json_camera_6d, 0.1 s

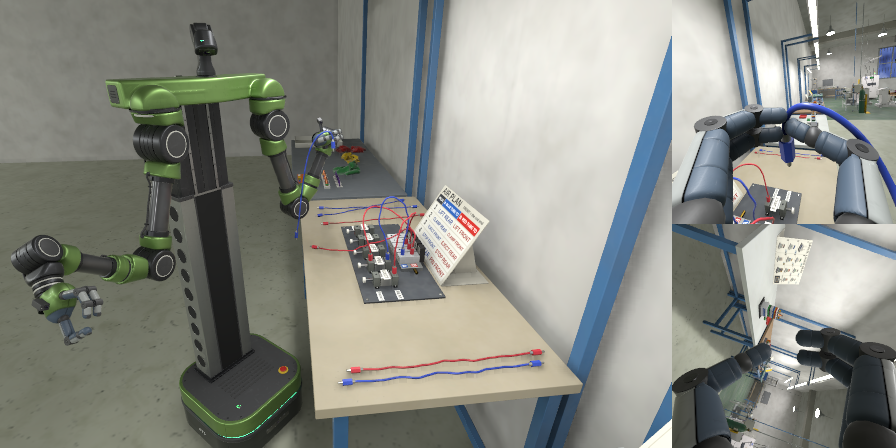R -521 214 813, 87 34 -36, 32 -94 -11, 24, tips 0 -21 130, 12 20 130, -12 20 131. L -10 -336 1462, 37 12 -92, -89 34 -31, 0, tips 0 9 129, 12 -6 130, -12 -8 131. Base. Camera 804, 0 -91 -40
{"right": {"position": [-0.521, 0.214, 0.813], "rotation": [0.373, 0.016, 0.928, 0.317, -0.942, -0.111], "gripper": 0.024, "thumb": [0.000, -0.021, 0.130], "index": [0.012, 0.020, 0.130], "middle": [-0.012, 0.020, 0.131]}, "left": {"position": [-0.010, -0.336, 1.462], "rotation": [-0.275, -0.932, -0.236, -0.888, 0.340, -0.311], "gripper": 0.000, "thumb": [0.000, 0.009, 0.129], "index": [0.012, -0.006, 0.130], "middle": [-0.012, -0.008, 0.131]}, "base": [0.000, 0.000, 0.000]}

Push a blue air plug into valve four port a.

{"right": {"position": [-0.521, 0.213, 0.814], "rotation": [0.373, 0.016, 0.928, 0.316, -0.942, -0.111], "gripper": 0.024, "thumb": [0.000, -0.022, 0.129], "index": [0.012, 0.020, 0.130], "middle": [-0.012, 0.020, 0.130]}, "left": {"position": [-0.009, -0.336, 1.464], "rotation": [-0.275, -0.932, -0.238, -0.886, 0.341, -0.314], "gripper": 0.000, "thumb": [0.000, 0.003, 0.125], "index": [0.012, -0.001, 0.127], "middle": [-0.012, -0.002, 0.128]}, "base": [0.000, 0.000, 0.000]}
